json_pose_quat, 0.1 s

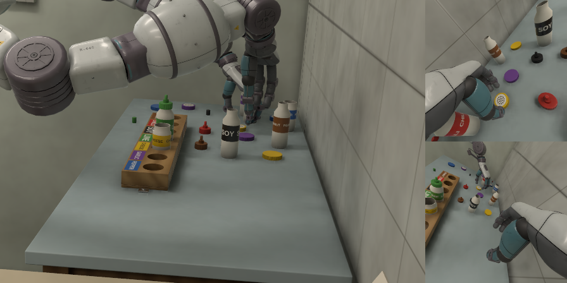R 878 -1 218, 0 0 -100, 23 97 0, 64, tips 22 16 154, 34 100 155, 9 100 155. L 772 520 46, 1 -1 -100, -92 40 -2, 55, tips 21 -20 153, 34 -96 155, 9 -96 154. Base. Camera 1040 -1432 554, -17 94 -29, 98 20 7
{"right": {"position": [0.878, -0.001, 0.218], "rotation": [0.000, -0.115, -0.993, -0.001], "gripper": 0.064, "thumb": [0.022, 0.016, 0.154], "index": [0.034, 0.100, 0.155], "middle": [0.009, 0.100, 0.155]}, "left": {"position": [0.772, 0.520, 0.046], "rotation": [0.003, -0.548, 0.836, -0.007], "gripper": 0.055, "thumb": [0.021, -0.020, 0.153], "index": [0.034, -0.096, 0.155], "middle": [0.009, -0.096, 0.154]}, "base": [0.000, 0.000, 0.000]}

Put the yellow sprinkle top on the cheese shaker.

{"right": {"rotation": [0.001, -0.115, -0.993, -0.001], "thumb": [0.022, 0.015, 0.154], "index": [0.034, 0.101, 0.155]}, "left": {"position": [0.772, 0.520, 0.045], "rotation": [0.005, -0.548, 0.837, -0.006], "index": [0.033, -0.096, 0.155]}}
